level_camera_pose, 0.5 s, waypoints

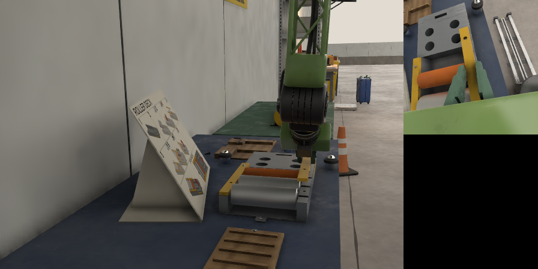R 261 288 1008, 21 71 67, 95 0 -30, 21. Base. Camera 384, -1 21 98, 100 3 0
R565572502521571567595500470021 B500500500

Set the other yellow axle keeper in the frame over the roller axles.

R565572502521571567595500470012 B493513490
